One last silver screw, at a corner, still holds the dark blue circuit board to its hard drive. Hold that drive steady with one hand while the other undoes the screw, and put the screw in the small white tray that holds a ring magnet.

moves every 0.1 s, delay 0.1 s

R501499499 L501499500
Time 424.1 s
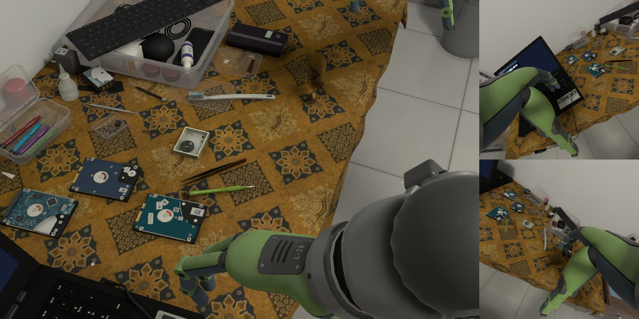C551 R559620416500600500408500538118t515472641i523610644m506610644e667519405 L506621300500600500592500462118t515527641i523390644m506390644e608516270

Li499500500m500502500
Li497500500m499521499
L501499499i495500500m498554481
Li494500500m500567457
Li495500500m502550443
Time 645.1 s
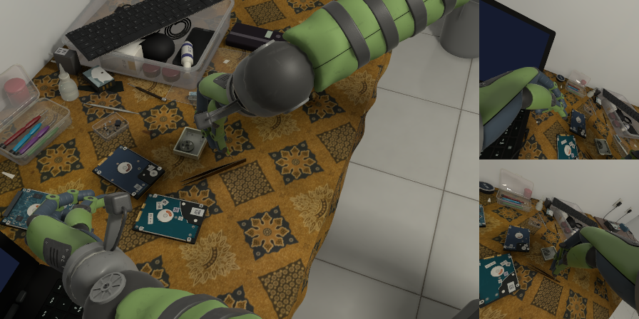C551 R492656382499600504455496589000t514537646i523546643m505552644e593575389 L453640344508557582600497492000t515468646i522450644m499467581e549572251

R513511488502510489500 L502491488
R508513494501506494500
R504515498
R502516500
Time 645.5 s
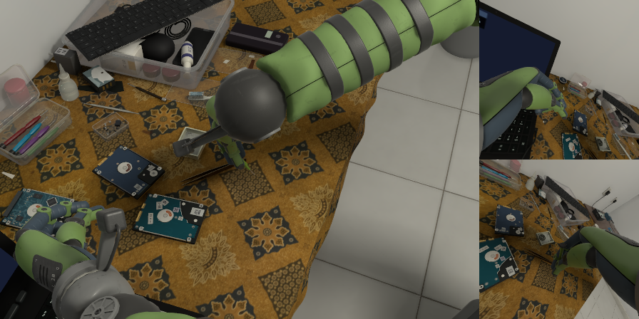C551 R498660378516599505468500595000t514537646i523546643m505552644e588582381 L453636338509557582600497492000t515468646i522450644m499467581e552568248

R501516500
R501515501
R501511501
R501507501t503518498i498492496
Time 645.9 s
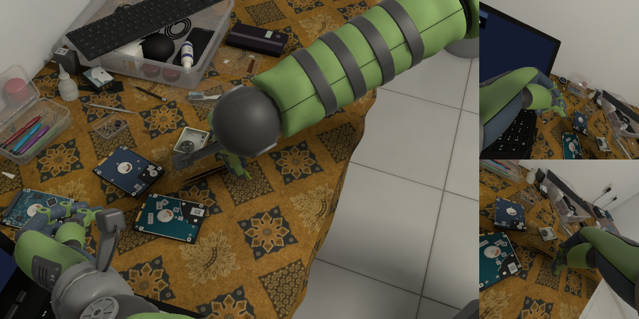C551 R498665377517598505469500595000t514537646i523546643m505552644e587585381 L453636338509557582600497492000t515468646i522450644m499467581e552568248

hold
Li501500500
hold
hold
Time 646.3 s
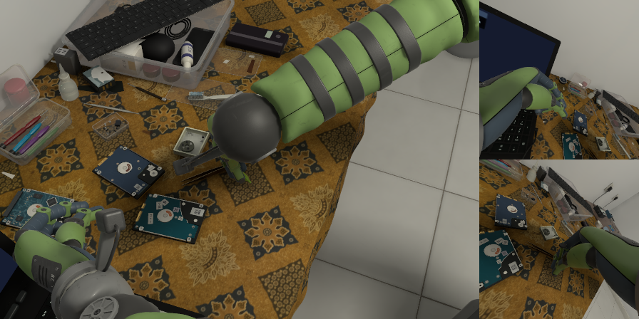C551 R498667377516598505469500595000t514537646i523546643m505552644e586586381 L453636338509557582600497492000t515468646i522450644m499467581e552568248

hold
Li499500500
L502499501
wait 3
R499501499t502516498i498493496m500487493
R497504499t502513498i498495497m501489494
R496506498t501510499i499496498m501490495
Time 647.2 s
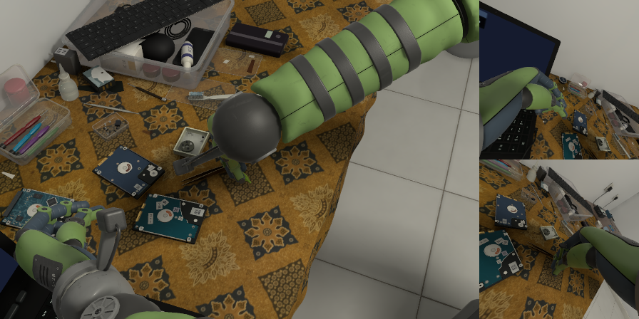C551 R498667377516599505469500595000t514537646i523546643m505552644e586586381 L454637338509557582600497492000t515468646i522449644m499467581e552568248

R496506498t501509499i499496498m500491496
R496506496t501508500m500492497
R496508496t501507500i499497498
R496509496t501506500
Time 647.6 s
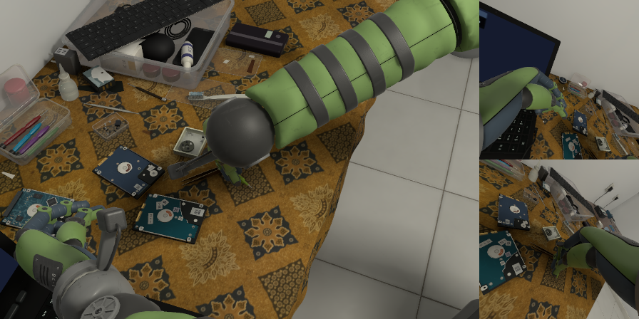C551 R496669377517598505469500595000t514536646i523547643m506552644e585588379 L454636338509557582600497492000t515468646i522449644m499467581e552568248

R497509496m500493498
R498510495
R498510495i498496498
R499510496t501506499
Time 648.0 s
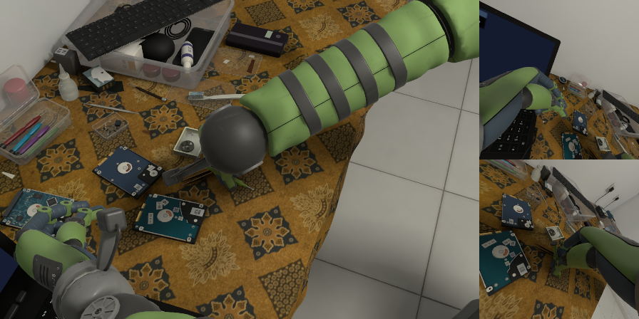C551 R495671376517598506469500595000t515535646i523548644m506553644e584591377 L454637338509557582600497492000t515468646i522449644m499467581e552568248

R499507497t500505500i499497499m500494498 L502498501
R500505498500500500500t500506500i499496499
Rt500505500
Ri499497499
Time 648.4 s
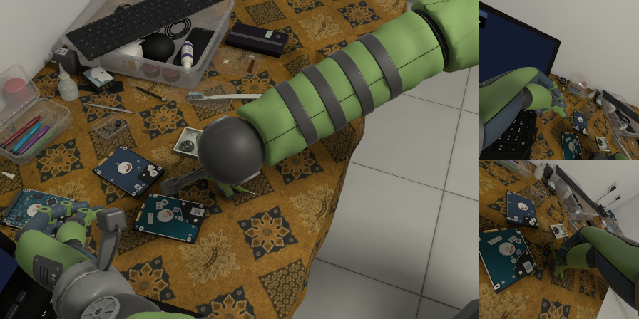C551 R494674375517598505469500595001t515535646i523549644m506552645e583593376 L454636338509557582600497492000t515468646i522449644m499467581e552568248

hold
Rt500506499i500496498
Rt500507499
R502500499t500503500i500498499m500497499
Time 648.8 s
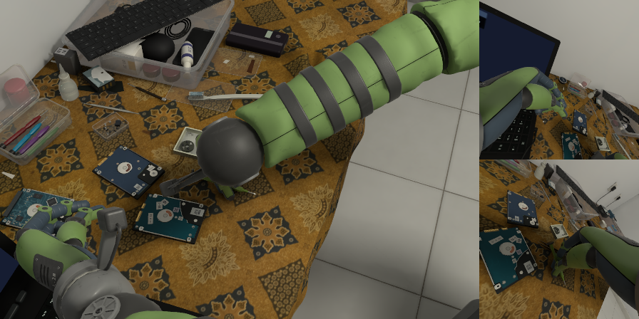C551 R494674375517598506469500595001t515534646i523548644m506552645e583594376 L454636338509557582600497492000t515468646i522449644m499467581e552568248

R502500498t500500501i499501500m500500501
Rt500499501m500501500
Rt500498500i499502500m500502499
Rt500497500i500503500m500502499
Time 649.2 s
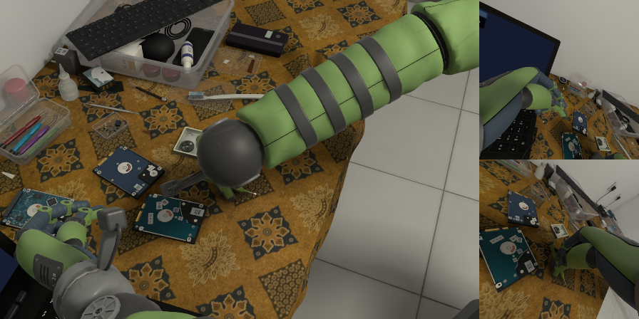C551 R494674374517598506469500595002t515534647i523549644m506552646e583594376 L454636338509557582600497492000t515468646i522449644m499467581e552568248

R501499500t500496500i500504501m500503500
R501499500t500490500i501510500m500506499
Rt500489500i501511500m500504499
Rt501490500i501509500
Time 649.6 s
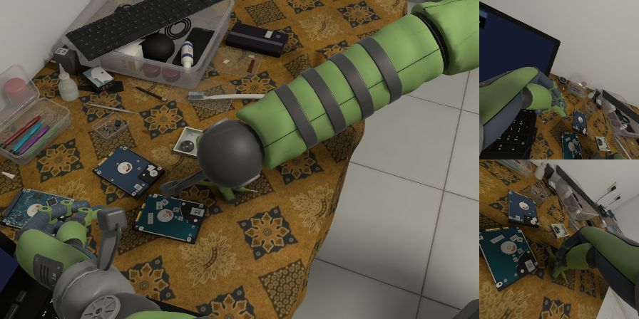C551 R494674374517598505469500595011t515529647i522553644m506556645e583594376 L454636338509557582600497492000t515468646i522449644m499467581e552568248

Rt501493500i500505501
Rt500498500i500501501
R501496501t500503500i500499500m500499499
R501492501t500508500i500497499m500498499
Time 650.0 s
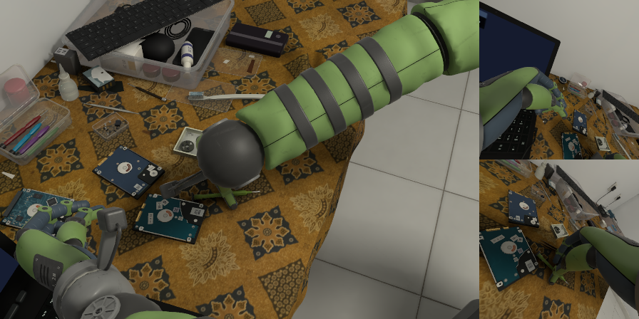C551 R494674374517598506469500595025t515520647i523562644m506559644e583594376 L454636338509557582600497492000t515468646i522449644m499467581e552568248

R501484501t500509500i499496498m500497499
R502476501t500507500i499496499e503493503
R505468502t500497500i500499501m500502501
R508463505
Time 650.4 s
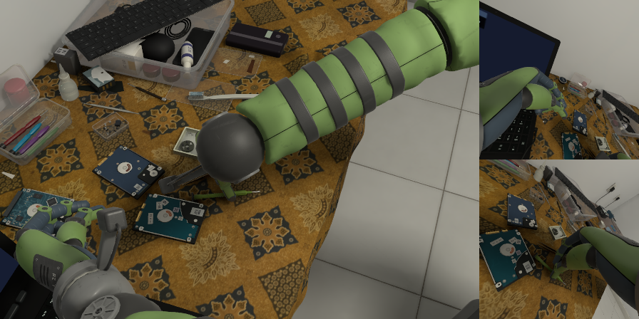C551 R494670374517598506469500595013t515529647i522558642m506556643e583592376 L454636338509557582600497492000t515468646i522449644m499467581e552568248

R514457509i501501501
R520453513
R524450516
R526449518
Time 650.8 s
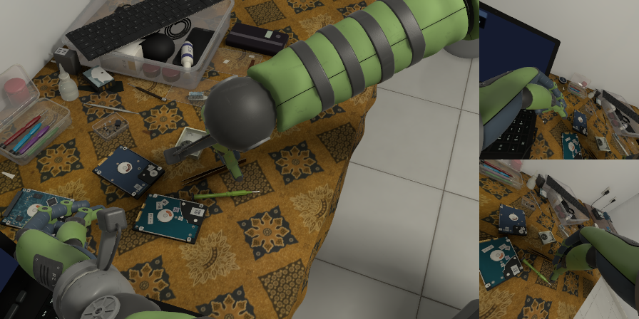C551 R497657376517598506469500595019t515524647i523558644m506559644e587583379 L454636338509557582600497492000t515468646i522449644m499467581e552568248

R526450517e524466520
R524453516
R520462513
R515472510
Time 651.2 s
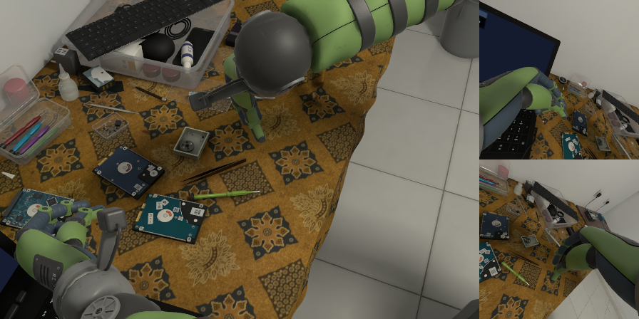C551 R505641381517598505468500595019t515524647i523558644m506559644e596570386 L454636338509557582600497492000t515468646i522449644m499467581e552568248

R509484505
hold
R502497501
hold
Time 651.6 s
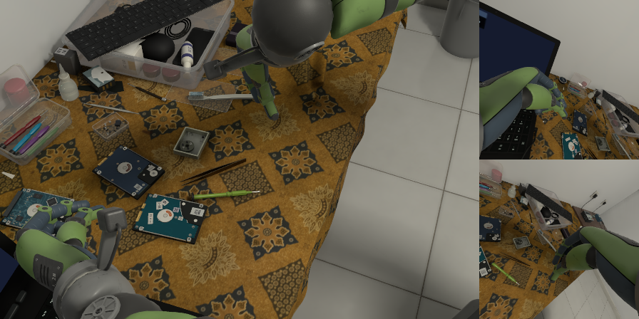C551 R509634384517598505469500595019t515524647i523558644m506559644e599566388 L454636338509557582600497492000t515468646i522449644m499467581e552568248

hold
hold
hold
hold
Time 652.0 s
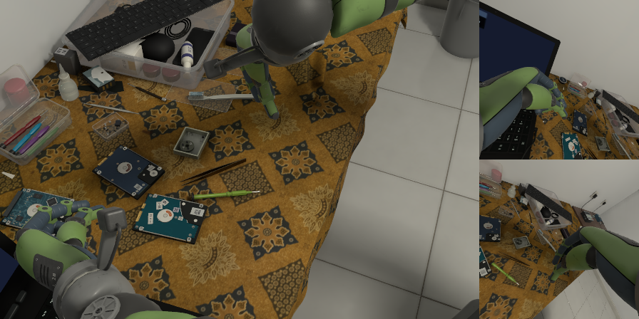C551 R509634384517598505469500595019t515524647i523558644m506559644e599566388 L454636338509557582600497492000t515468646i522449644m499467581e552568248

hold
hold
hold
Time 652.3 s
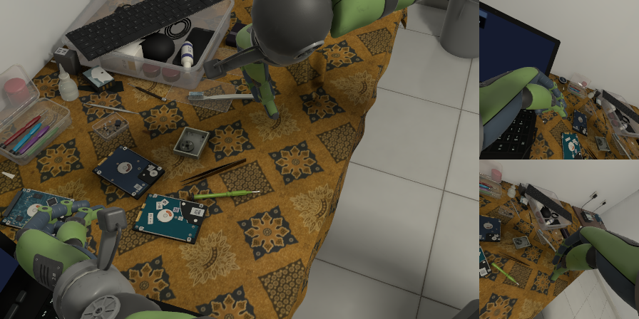C551 R509634384517598505469500595019t515524647i523558644m506559644e599566388 L454636338509557582600497492000t515468646i522449644m499467581e552568248

hold
hold
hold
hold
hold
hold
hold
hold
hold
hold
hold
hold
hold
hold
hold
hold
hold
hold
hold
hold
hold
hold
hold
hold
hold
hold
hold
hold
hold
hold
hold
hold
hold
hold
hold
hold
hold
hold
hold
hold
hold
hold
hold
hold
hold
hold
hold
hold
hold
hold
Lm499500500
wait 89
Li501500500
hold
hold
Li499500500
hold
Lm500500501
Lm500500501
Lm500499500
Lm500500499
hold
hold
Lm500500501
hold
Li499500500
done
